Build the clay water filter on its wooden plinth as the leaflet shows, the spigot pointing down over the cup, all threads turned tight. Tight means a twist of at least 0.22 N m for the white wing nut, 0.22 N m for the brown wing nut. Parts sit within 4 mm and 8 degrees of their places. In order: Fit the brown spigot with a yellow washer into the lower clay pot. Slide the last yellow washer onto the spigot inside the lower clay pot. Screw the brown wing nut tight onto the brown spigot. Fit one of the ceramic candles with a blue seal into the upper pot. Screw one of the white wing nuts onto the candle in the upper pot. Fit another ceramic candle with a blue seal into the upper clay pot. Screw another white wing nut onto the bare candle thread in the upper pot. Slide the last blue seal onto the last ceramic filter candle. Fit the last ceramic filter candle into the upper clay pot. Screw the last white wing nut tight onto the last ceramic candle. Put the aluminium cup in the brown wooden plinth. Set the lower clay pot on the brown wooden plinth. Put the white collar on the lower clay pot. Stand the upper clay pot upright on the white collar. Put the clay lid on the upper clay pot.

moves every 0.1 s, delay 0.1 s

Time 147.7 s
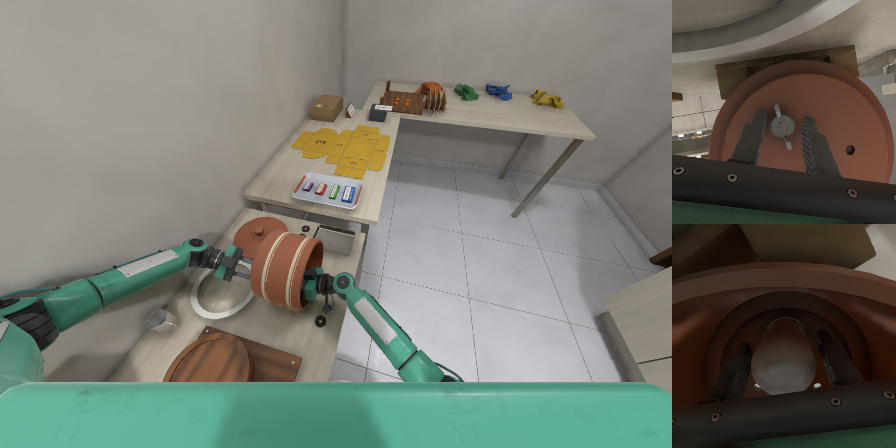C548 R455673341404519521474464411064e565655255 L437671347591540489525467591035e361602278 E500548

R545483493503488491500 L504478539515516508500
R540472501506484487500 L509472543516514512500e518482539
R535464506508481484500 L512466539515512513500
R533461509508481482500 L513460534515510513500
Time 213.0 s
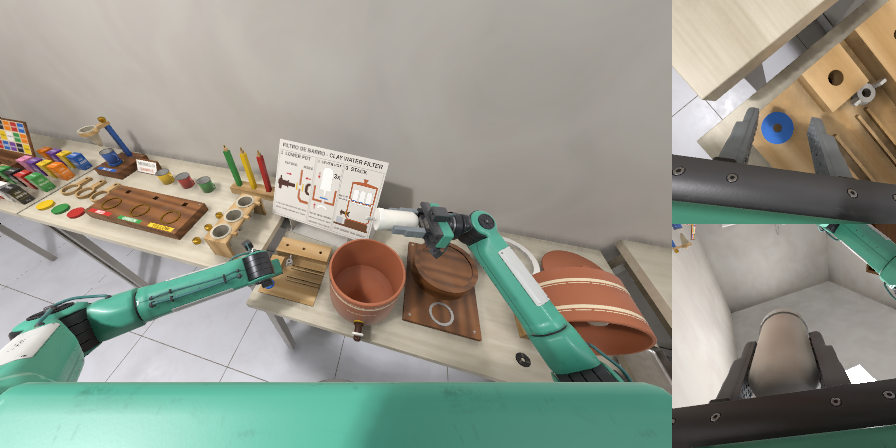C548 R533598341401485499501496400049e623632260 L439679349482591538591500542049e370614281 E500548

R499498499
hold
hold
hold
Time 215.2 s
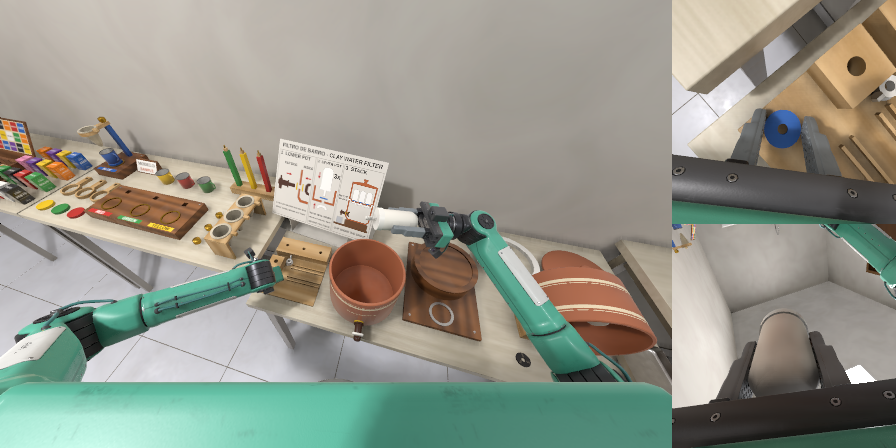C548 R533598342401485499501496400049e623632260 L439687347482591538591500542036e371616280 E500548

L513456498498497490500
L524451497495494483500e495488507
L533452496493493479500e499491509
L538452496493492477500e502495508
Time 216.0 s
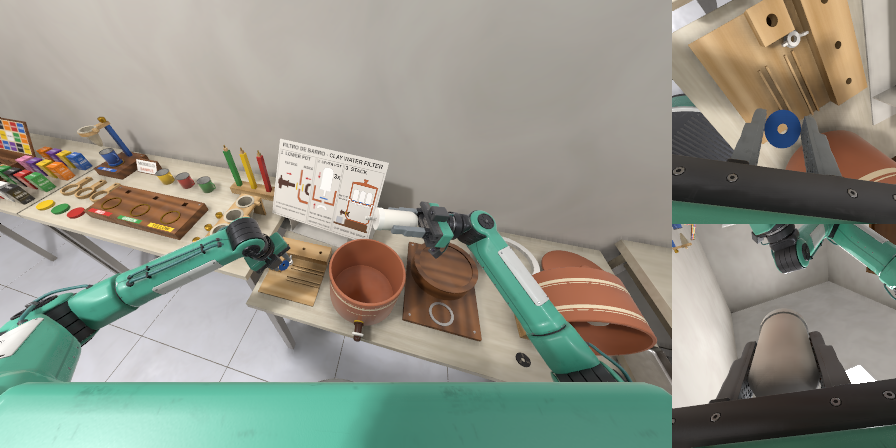C548 R533598342401485499501496400049e623632260 L460651345522594525574467558035e369610284 E500548

L537452496493492477500
L537450496493492477500
L536449496493492478500
L536449497493492478500
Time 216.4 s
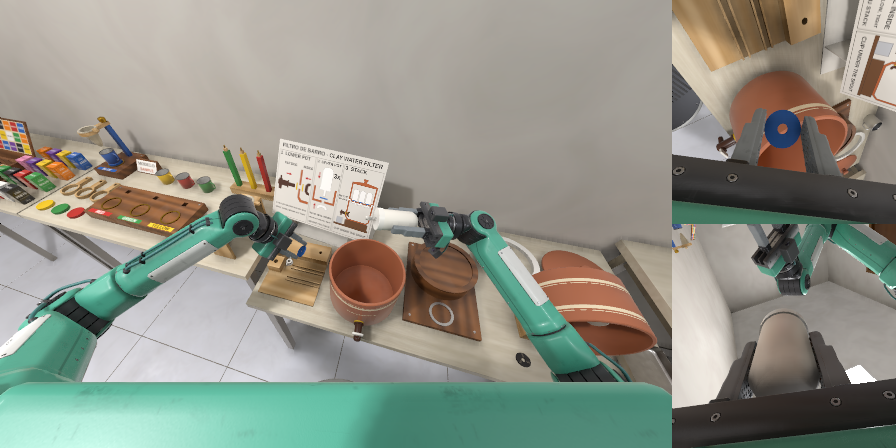C548 R533598342401485499501496400049e623632260 L476630343550585520553453571035e373612288 E500548

L536449497493492478500
L535449497493492478500
L532452497494492479500
L529456498495493481500
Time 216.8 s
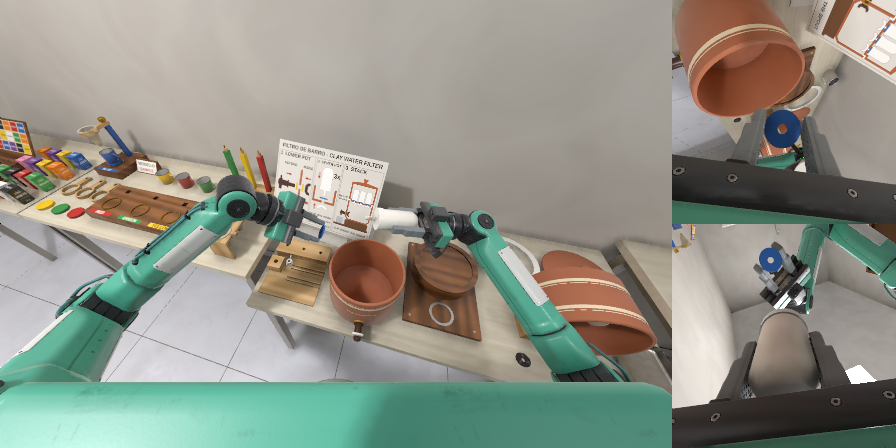C548 R533598342401485499501496400049e623632260 L492608342572567519527448581035e382616293 E500548

L523465498496495485500
L516475498497497489500
L508486498498498494500
hold
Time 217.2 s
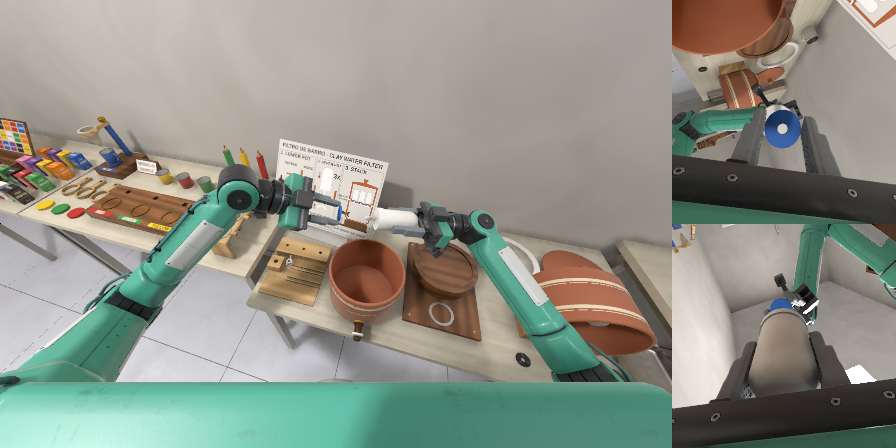C548 R533598341401485499501496400049e623632260 L502593342584551521509450586035e390620296 E500548

hold
hold
hold
L509504498501500499500
L519508497
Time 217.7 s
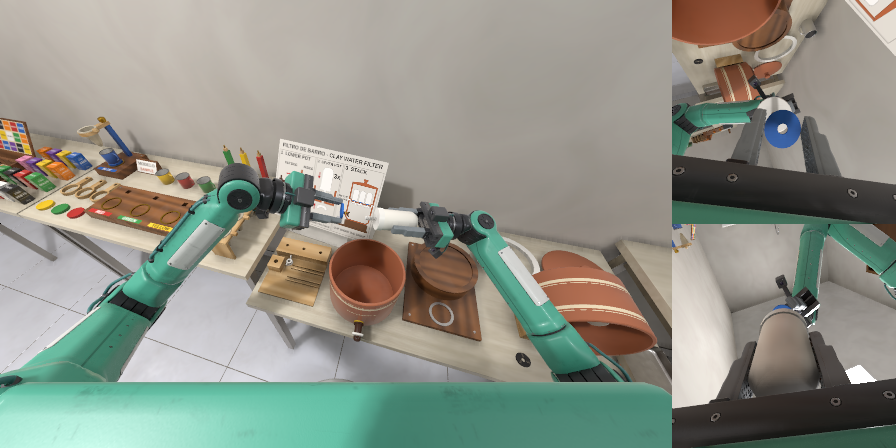C548 R533598341401485499501496400049e623632260 L502592342584549521507450586035e390620296 E500548

L523510497500500499500
L523508497500500499500
L519506497e514504504
L515503498e510502505
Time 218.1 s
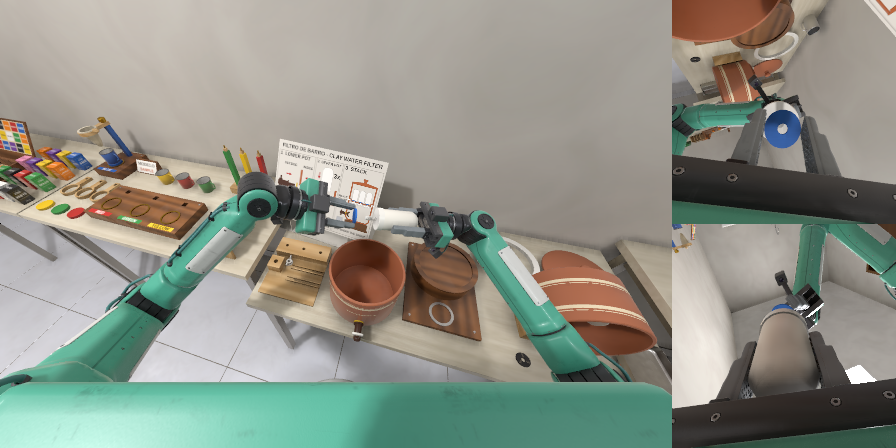C548 R533598341401485499501496400049e623632260 L511596341585548521507450586035e397624297 E500548

L509501499
L505500499
L503500499
L503500499
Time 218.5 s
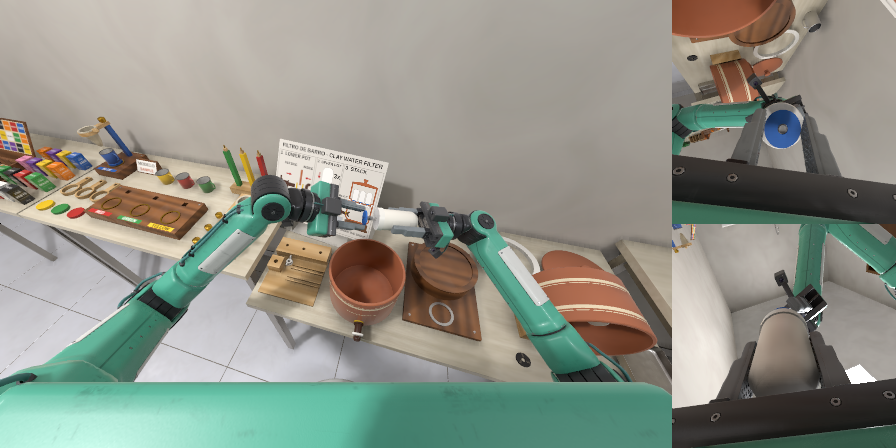C548 R533598341401485499501496400049e623632260 L516597341585548522506450586035e400624299 E500548

hold
hold
L499499498
L499499498500500500506
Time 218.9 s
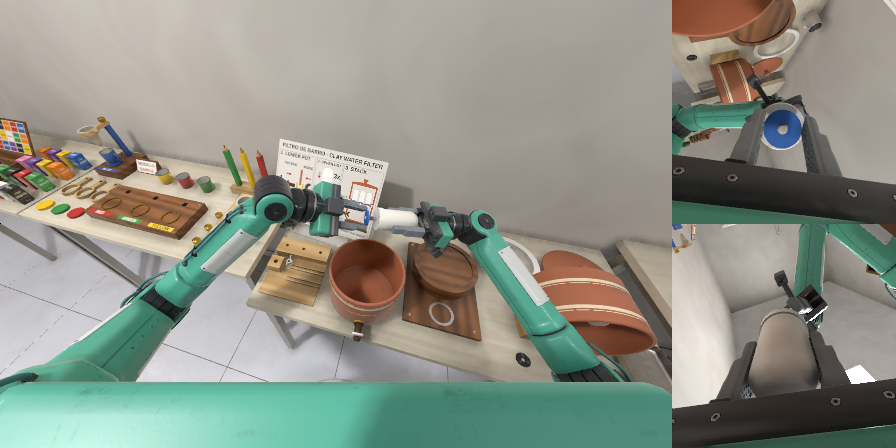C548 R533598341401485499501496400049e623632260 L517597341585548522506450586037e401624299 E500548

hold
hold
L503500499
L506500499
L508500499
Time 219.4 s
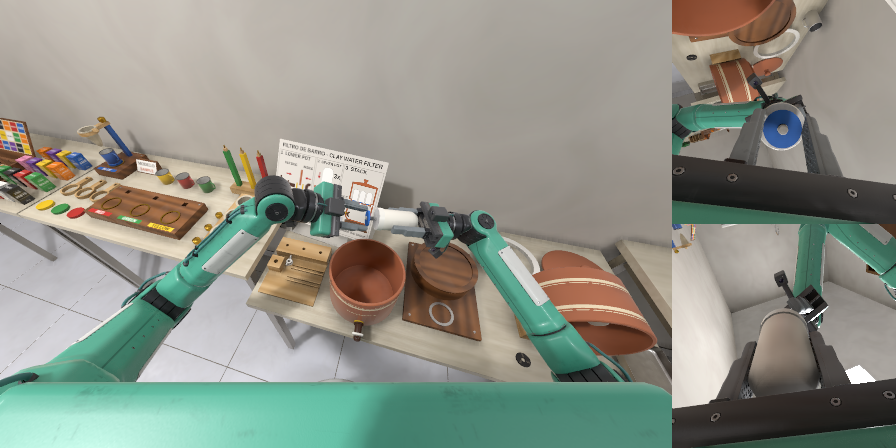C548 R533598341401485499501496400049e623632260 L518597341585548521506450586037e402624299 E500548

L506500499
L503500499
hold
hold
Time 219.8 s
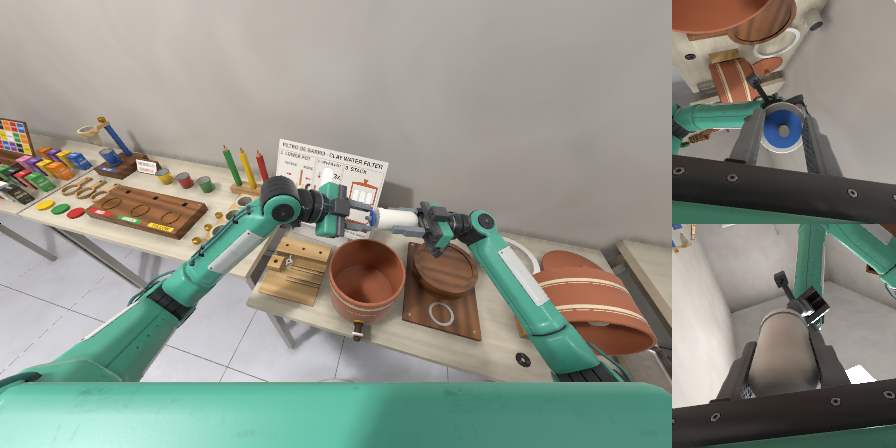C548 R533598341401485499501496400049e623632260 L520597341585548522506450586037e404625300 E500548

hold
hold
L500499499500500500513
hold
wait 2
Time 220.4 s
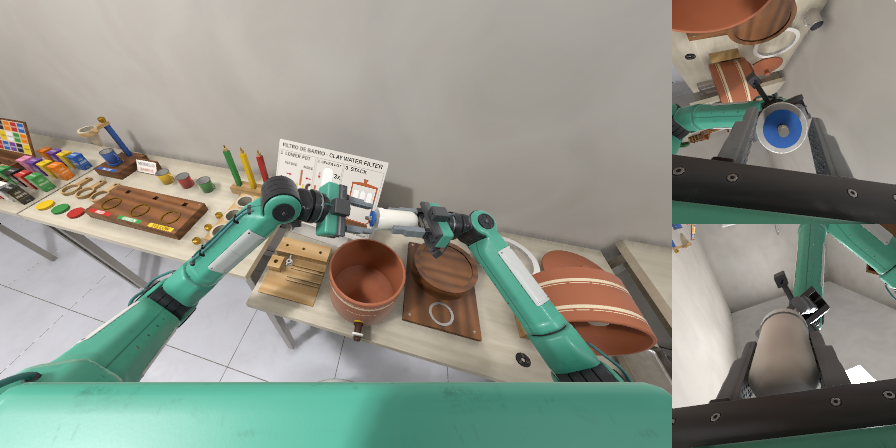C548 R533598341401485499501496400049e623632260 L521597341585548521506450586050e404625300 E500548

L490498498
L473495498501501500500
L464501501503505504500
L465514505507512510500
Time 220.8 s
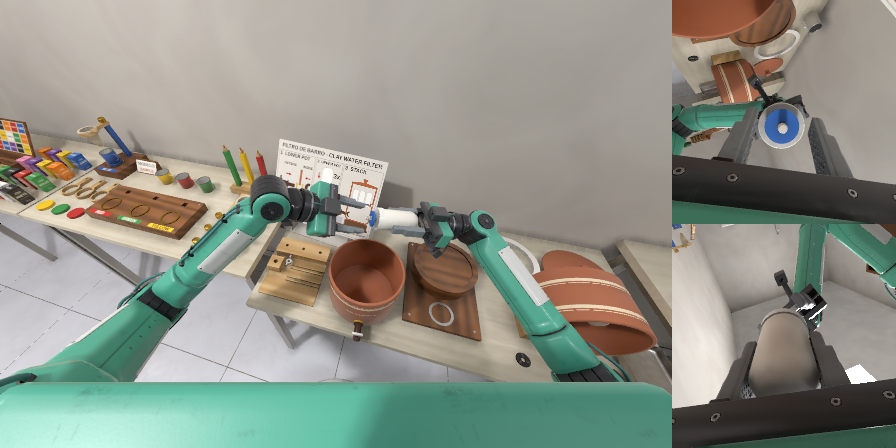C548 R533598341401485499501496400049e623632260 L513597341585548521508449586050e400624298 E500548

L469529510509518515500
L471540514509520516500
R500505492502503499500 L471546517509520517500
R500516480506508498500 L470549517509520517500
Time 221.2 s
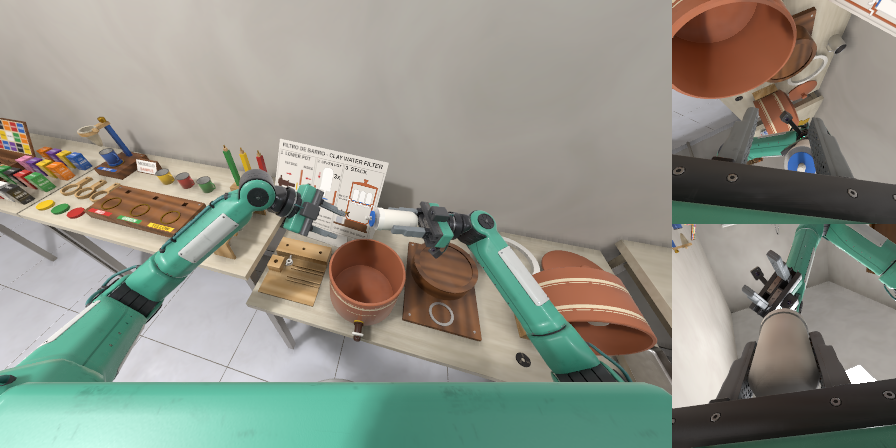C548 R533598341401485500501497400049e623632260 L501611346577564507540444573050e389617298 E500548

R500525469510513496500 L470547515509520517464
R501530464512516495500 L470545513509520517500
R501532462513517494500 L469542513509520517500
R501533463513517494500 L469541514508520516500
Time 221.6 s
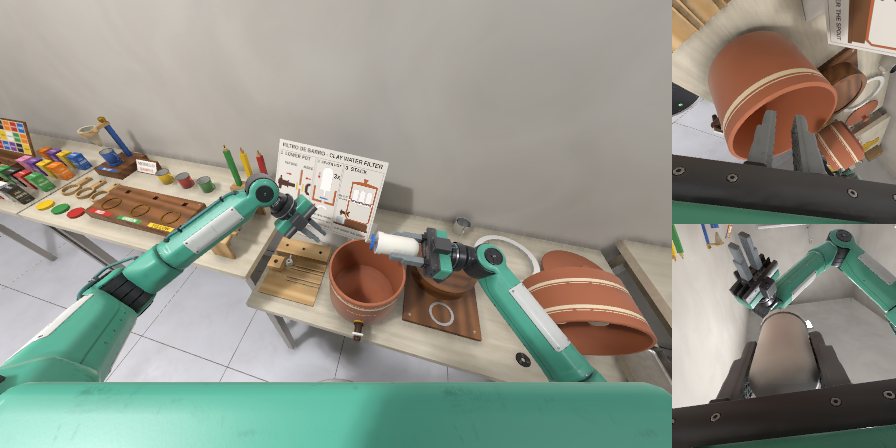C548 R533610329402490518481512403049e626634240 L488631354559581496572450548014e386613300 E500548

R501532463513516494500 L467541515508520516500
R501531463513516494500 L466542516509521516500
R501528466512515495500 L465543517509521516500
R501523472510513497500 L465543519508521516500
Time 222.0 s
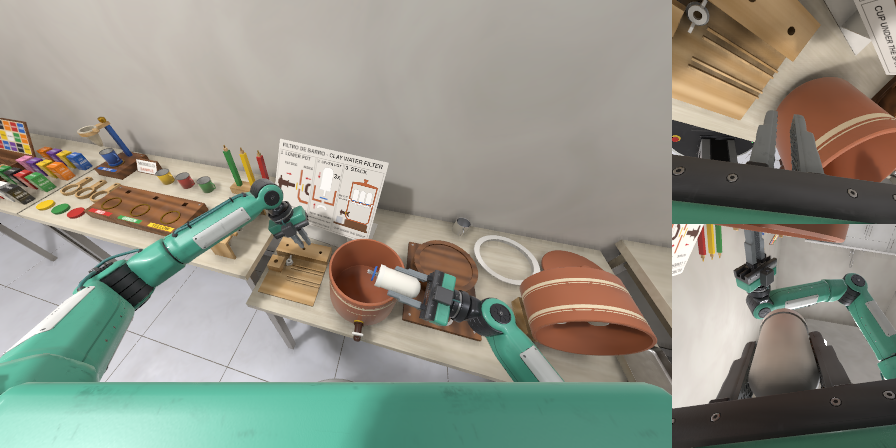C548 R534624313409494540460533414049e620635209 L474649361537593492592465518014e386609302 E500548

R501516480506508498500 L465544520508521516500
R500507491503503499500 L468542520508520516500
R500501498 L475534516507518515500e507495508
R500499500500500500500 L483524512506515513500
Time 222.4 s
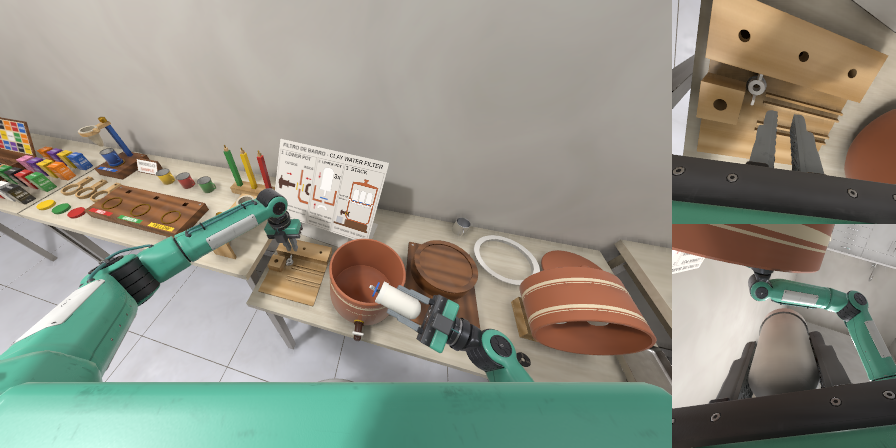C548 R535630307413493549452540422049e610634191 L460668369512599495598487486014e389608306 E500548

L489517507505510509500
L495515501504505505500
L498511499502502502500
L500505499
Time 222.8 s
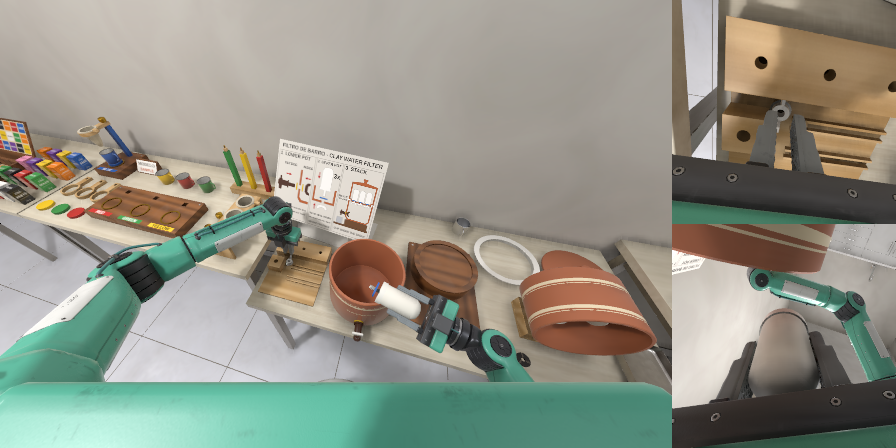C548 R534630307413493549452540422049e610634191 L456676372500600500596500473014e391608307 E500548

hold
hold
hold
hold
L500505499500501500500
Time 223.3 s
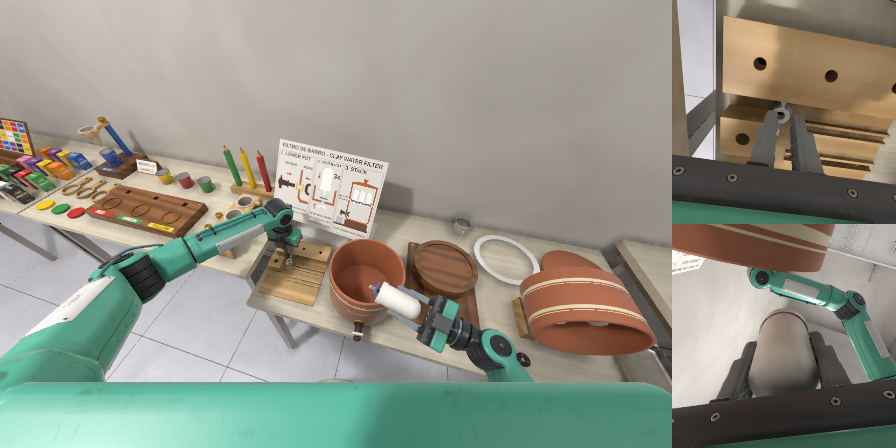C548 R534630307413493549453540422049e610634191 L456677372500600500596500473014e391608307 E500548

L499511498500502500500
L499514498
L499513499
L500512499
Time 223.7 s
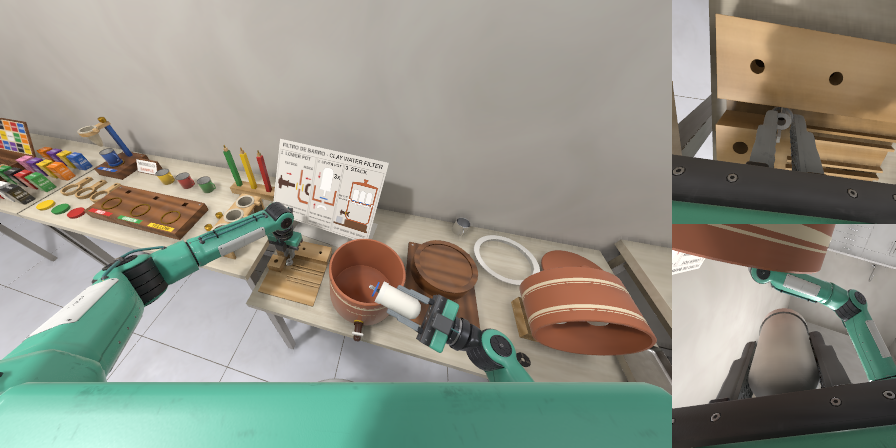C548 R534630307413493549452540422049e610634191 L456682372500600500596500471014e392610307 E500548

L500510499
L500505499
hold
hold
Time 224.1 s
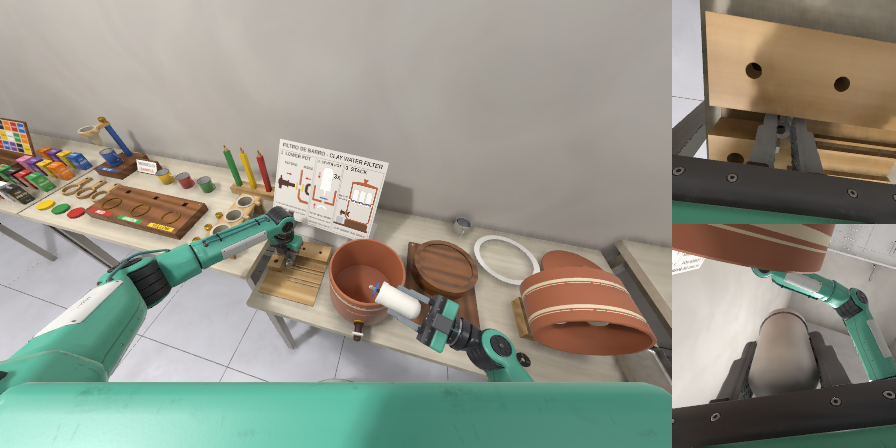C548 R534630307413493549453540422049e610634191 L456685372500600500596500471014e393611306 E500548

L500499499500500500486
hold
hold
hold
L500495498
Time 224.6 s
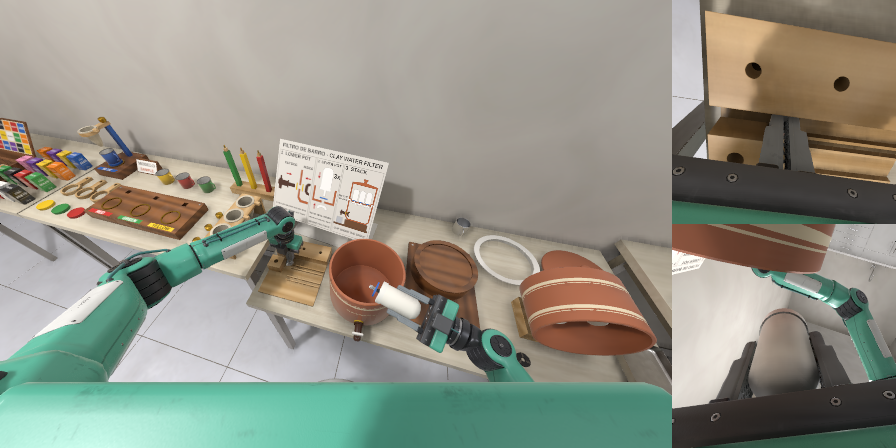C548 R534630307413493549453540422049e610634191 L456685372500600500596500471003e393611306 E500548

L501487496
L500484487
L497488475
L494495467e480498487
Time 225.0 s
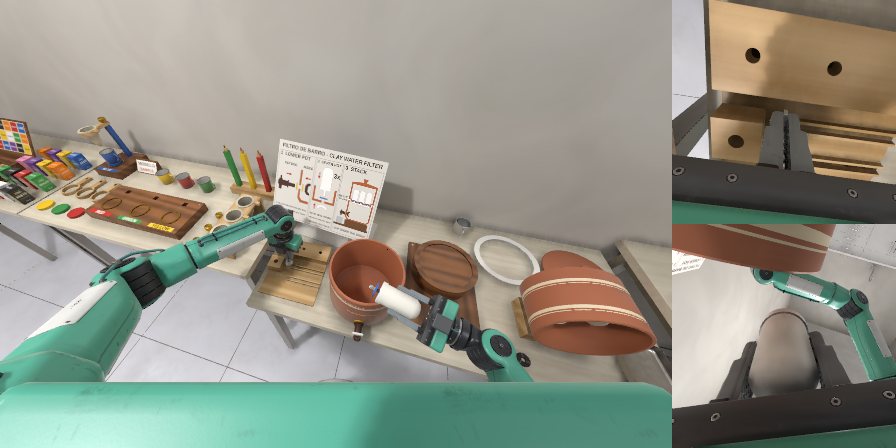C548 R534630307413493549452540422049e610634191 L456681368500600500596500471003e391610305 E500548

L493499464
R500499499 L493501465
L493501467
L494503474
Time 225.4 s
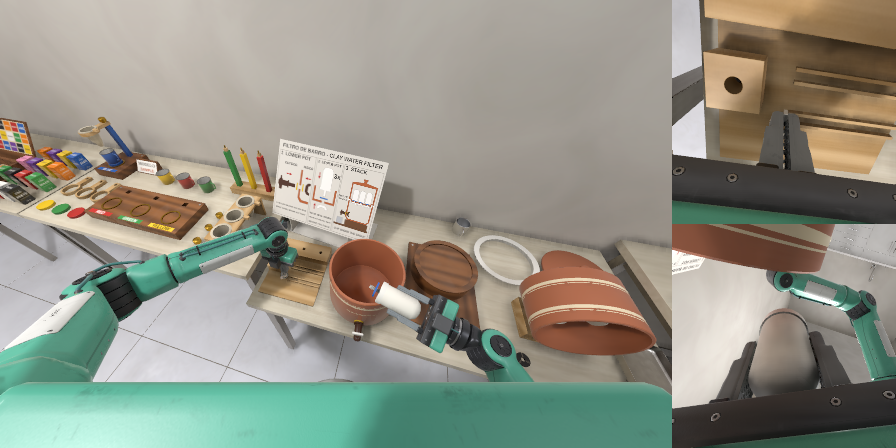C548 R534630307413493549452540422049e610634191 L454681354500600501596500471003e382610299 E500548

L496507481
L497508489
hold
L500500499
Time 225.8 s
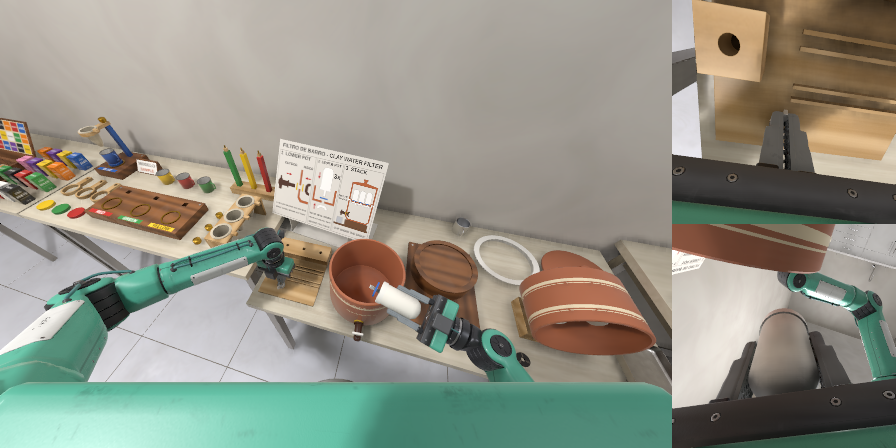C548 R534630307413493549453540422049e610634191 L452683347500600500596500471003e378611294 E500548

hold
hold
L500502499
L500504500
L500505500
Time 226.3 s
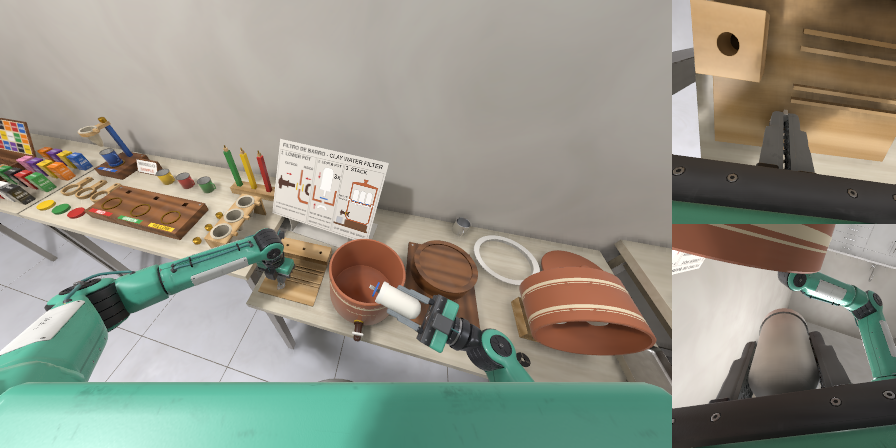C548 R534630307413493549453540422049e610634191 L452684347500600500596500471003e378612294 E500548

L500503499
hold
L500499499500500500515
hold
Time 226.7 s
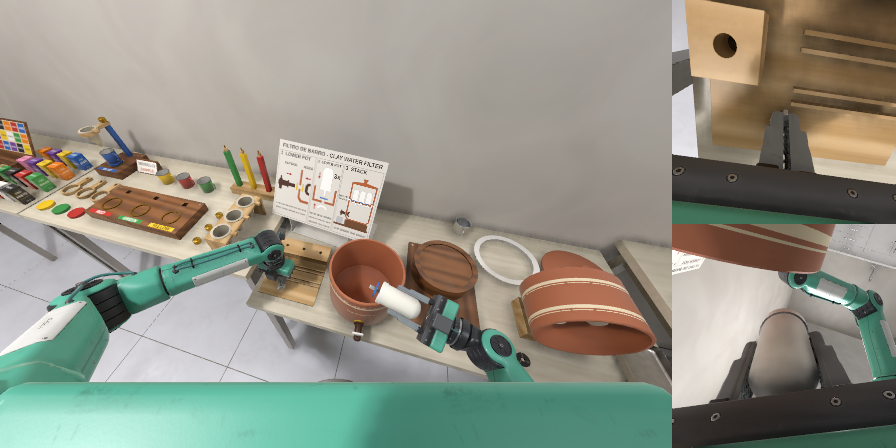C548 R534630307413493549453540422049e610634191 L452685347500600500596500471004e378612293 E500548

hold
hold
L500498499501500500517
L500492498505500499500
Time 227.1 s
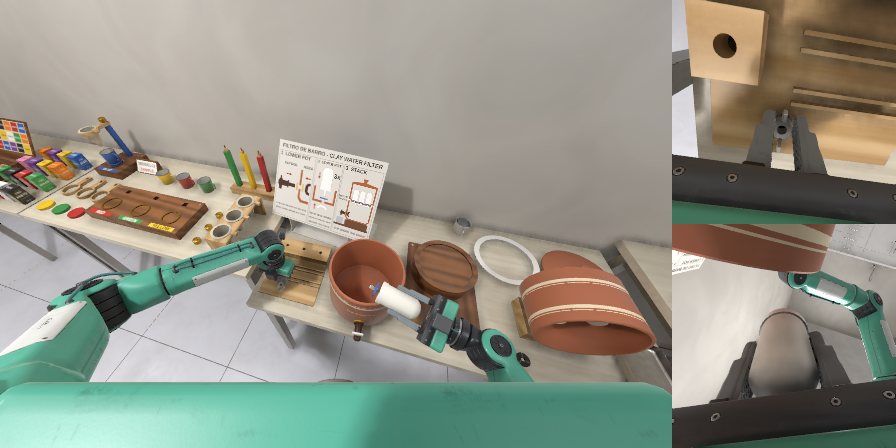C548 R534630307413493549453540422049e610634191 L452685347500600500596500471028e378612293 E500548

L499486498510500497500
L498487498517500495500
L498492497522500494500
L499494496523500493500
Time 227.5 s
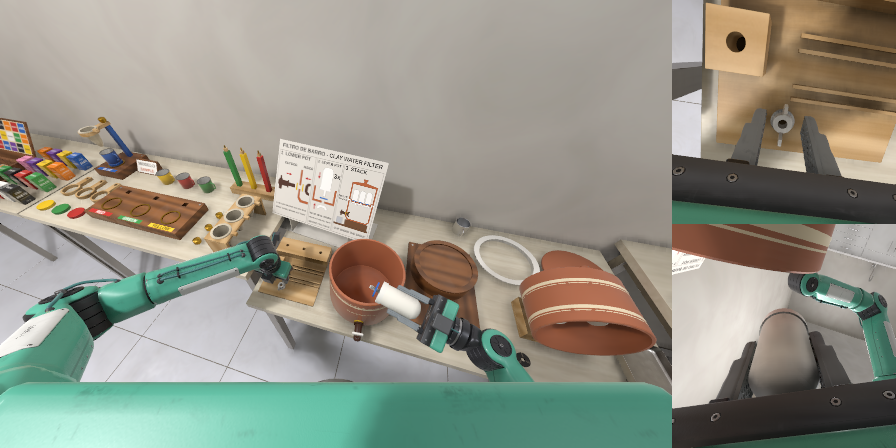C548 R534630307413493549453540422049e610634191 L452681347504599514596500471035e373611289 E500548

L500495496520500494500
L500497498512500496500
hold
hold
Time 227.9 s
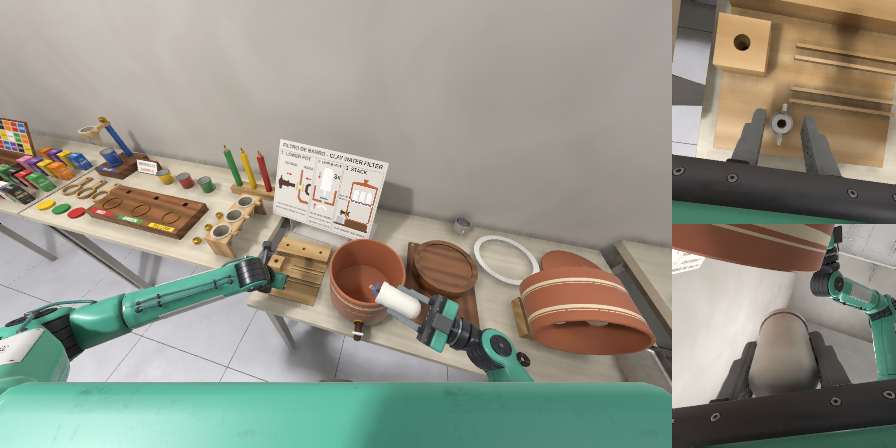C548 R535630307413493549453540422049e610634192 L452679346512590541596500471035e366612279 E500548

hold
L500507499499501500500e501500503
L501515499499502500500e503502502
L501517499e504505500
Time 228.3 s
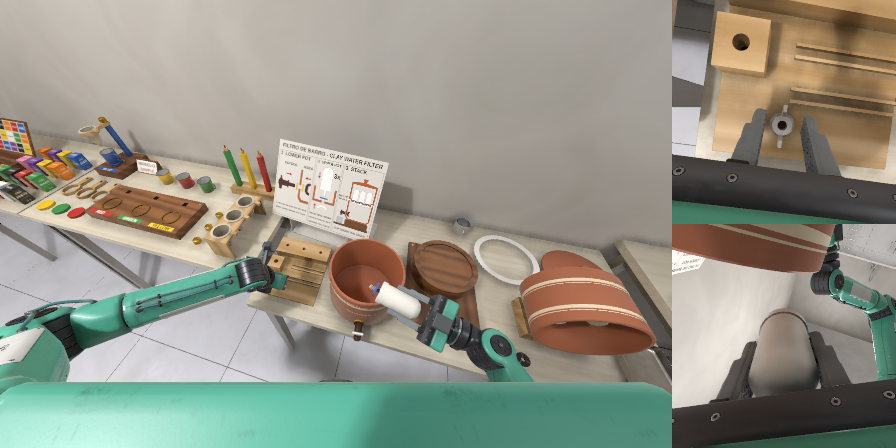C548 R534630307413493549453540422049e610634192 L451682346513591540596500470035e366611279 E500548

L500514499e503505499
L500508498
L500502499500500500465
hold
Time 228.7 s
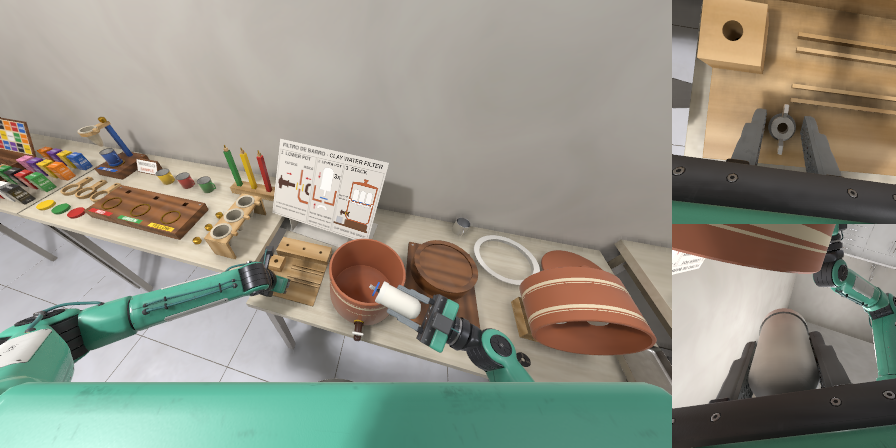C548 R535630307413493549453540422049e610634191 L452687346513591540595500470035e367613278 E500548

hold
hold
L500496499
L499480498499499500500
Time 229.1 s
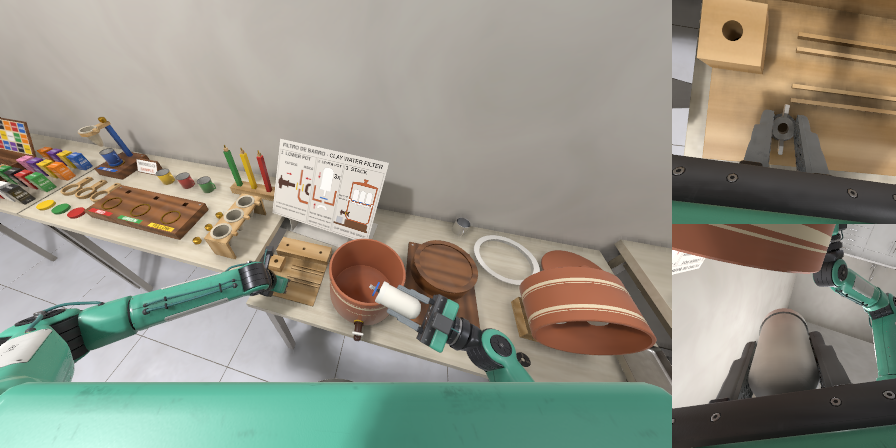C548 R535630307413493549453540422049e610634191 L452687346513591540595499470021e368613278 E500548

L496463497496497499500
L484454490490493497500
L472454481484489495500
L463455475481486494500
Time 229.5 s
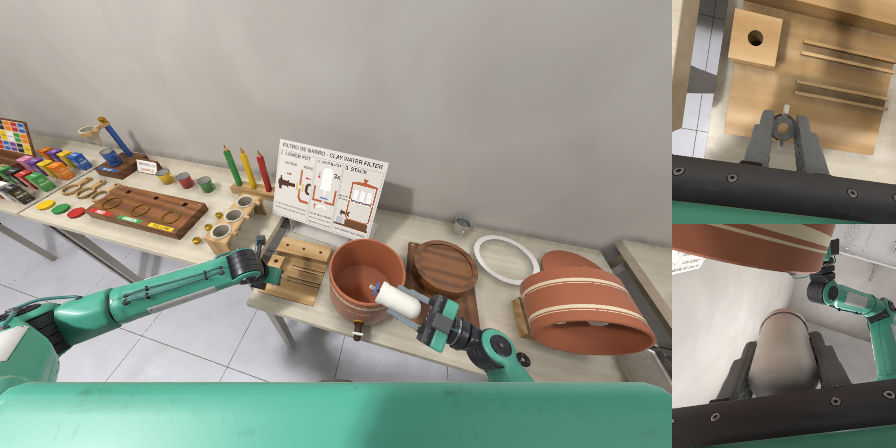C548 R534630307413493549452540422049e610634191 L447672343513594531597494477021e363608278 E500548

L462457473480486494500e472461484
L463456472480486494500
L465455472480486495500
L465454472480486495500
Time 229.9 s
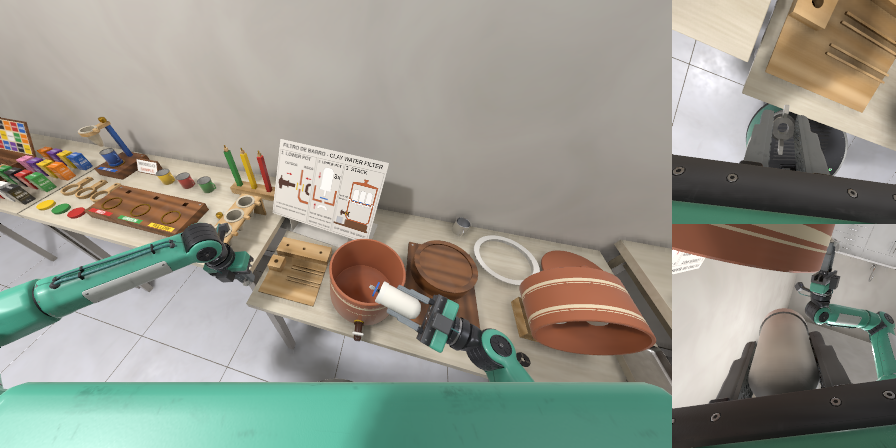C548 R535630307413493549453540422049e610634191 L431653331517598507598483501021e351591271 E500548

L464453473481486494500
L464455474481486494500
L465456476482487495500
L470461479484489496500
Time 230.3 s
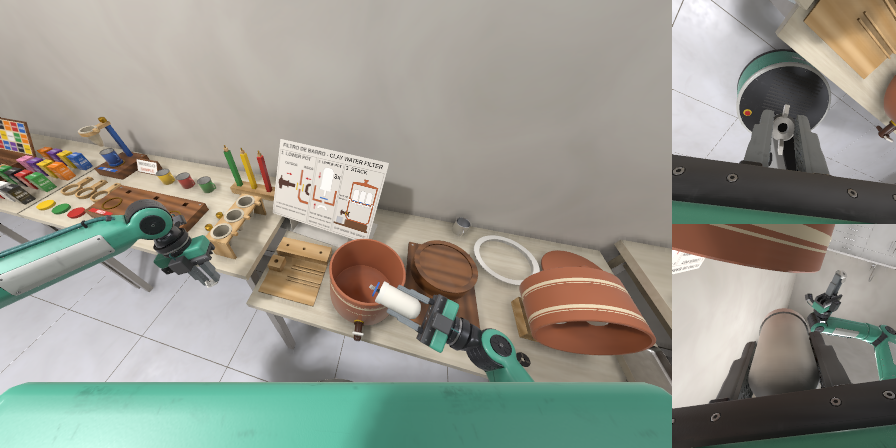C548 R535630307413493549453540422049e610634192 L416634320526595484594479526021e343577260 E500548

L476469483487491496500
L486482490493494498500
hold
L500499499499500500500
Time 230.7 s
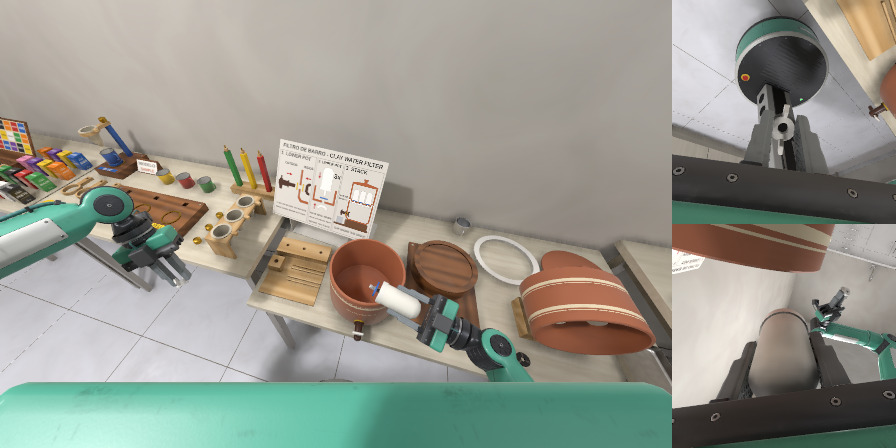C548 R535630307413493549453540422049e610634192 L408624315532591474590480539021e340568252 E500548

hold
L501499499
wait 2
L501499499
L502499499
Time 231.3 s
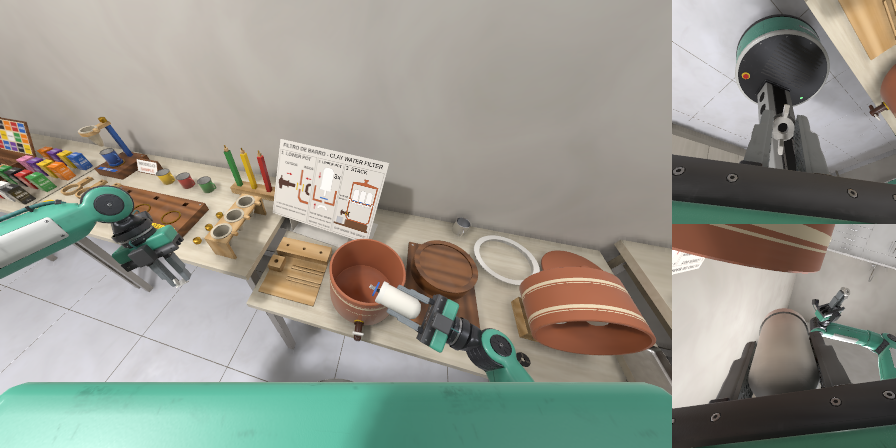C548 R535630307413493549453540422049e610634192 L408624315532591473590480539021e340568252 E500548

hold
hold
hold
B501500498
B502498493
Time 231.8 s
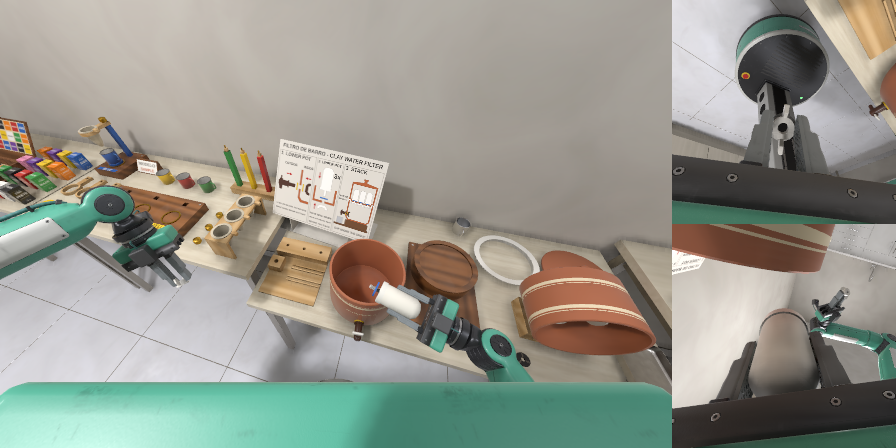C548 R535630307413493549453540422049e610634192 L408624315532591473590480539021e340568252 E500548

B505496486
B508495477
B511493469
B513491461
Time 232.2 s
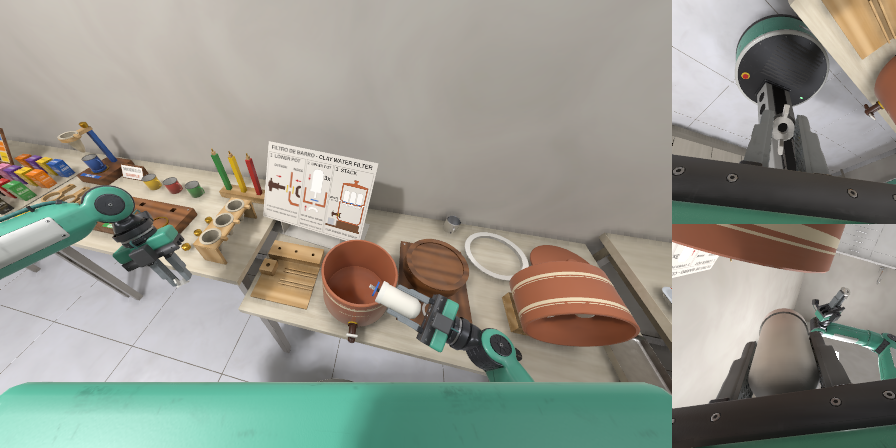C548 R535630307413493549453540422049e610634193 L408624315532591473590480539021e340568250 E500548

B515489455
B517488448
B519486442
B521485436
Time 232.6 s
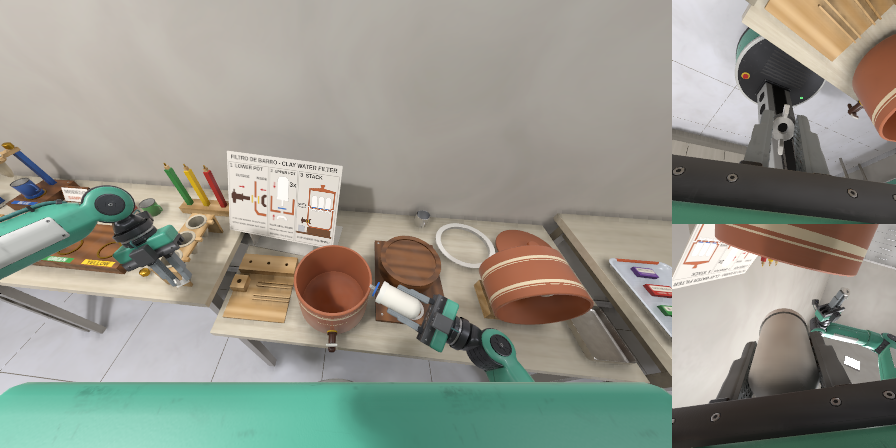C548 R535630307413493549453540422049e610634193 L408624315532591473590480539021e339568248 E500548

B523483432
B524482428
B525481424
B526481420
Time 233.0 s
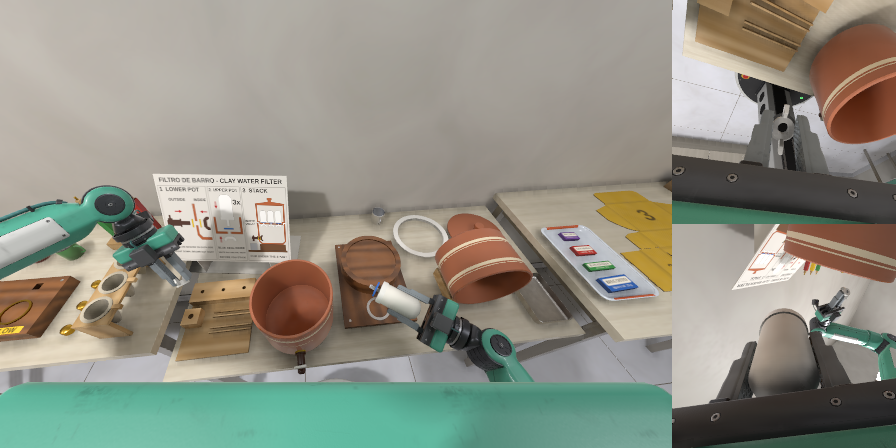C548 R535630307413493549453540422049e610634193 L408624315532591473590480539021e339568246 E500548

B527480417
B527479417
B527479416
B527479416
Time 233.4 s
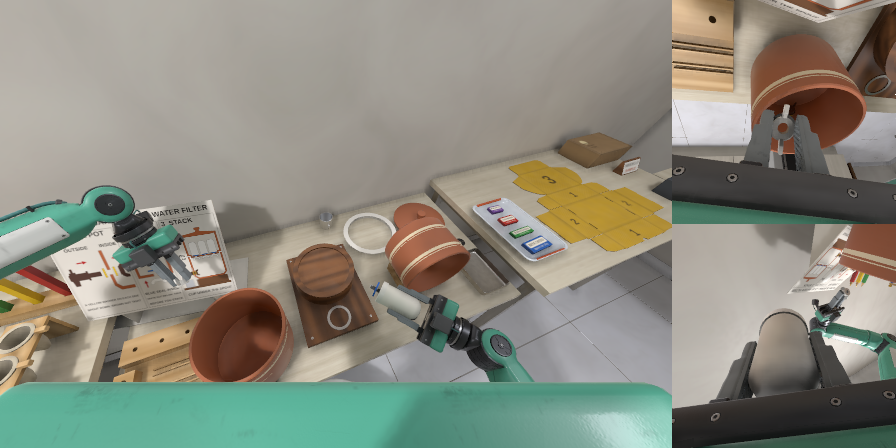C548 R535630307413493549453540422049e610634193 L408624315532591473590480539021e339568245 E500548

B527480417
B527480419
B526480420
B525481424
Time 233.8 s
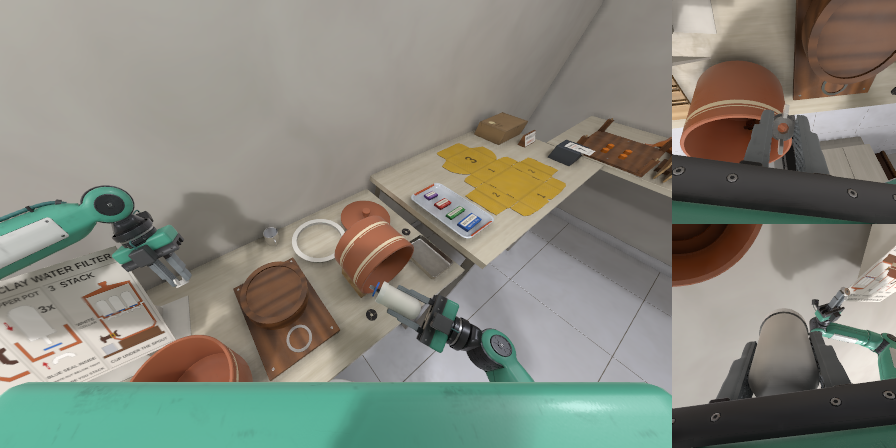C548 R535630307413493549453540422049e610634193 L408624315532591473590480539021e338568246 E500548

B523482428
B522483432
B520485438
B519487443
